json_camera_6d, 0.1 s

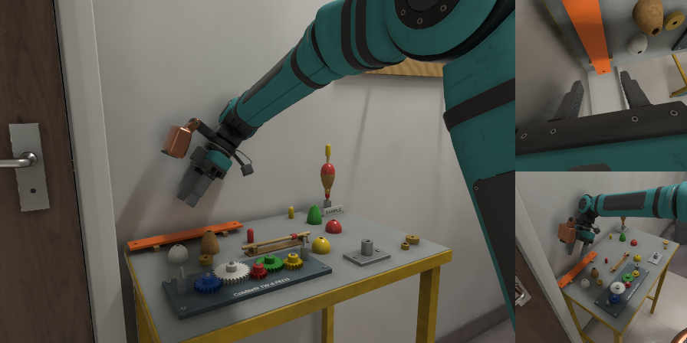R -160 60 755, -53 83 -18, 50 14 -86, 58. Camera 289, -2 -98 -17
{"arm": {"position": [-0.160, 0.060, 0.755], "rotation": [0.687, 0.541, 0.486, 0.499, 0.136, -0.856], "gripper": 0.058}}

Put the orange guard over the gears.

{"arm": {"position": [-0.160, 0.065, 0.756], "rotation": [0.687, 0.541, 0.485, 0.497, 0.136, -0.857], "gripper": 0.058}}
